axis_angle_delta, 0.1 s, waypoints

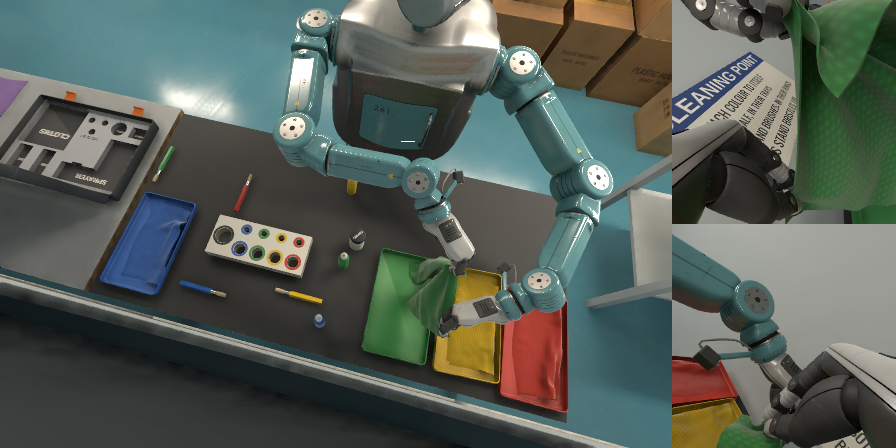R 534 199 271, 18 32 -93, 77 55 34, 0, tips 15 40 125, 22 49 125, 3 47 126. L 659 214 180, 38 -27 -88, -35 84 -41, 0, tips 13 -40 125, 24 -48 125, 4 -48 125. Base. Camera 805 -18 1003, -38 -8 -92, -24 97 2

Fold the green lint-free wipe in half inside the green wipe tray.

right position: -0.1 1.6 0.2; rotation: 0.75 0.00 0.66 0.9; thumb: 0.3 2.2 -0.9; index: -0.3 -1.2 -0.5; middle: 0.2 -0.7 -0.4
left position: 1.8 0.9 3.3; rotation: 0.62 -0.49 -0.61 4.2; thumb: 0.4 -2.0 -0.8; index: -0.4 1.2 -0.6; middle: 0.1 0.5 -0.2
base: 0.0 0.1 0.0
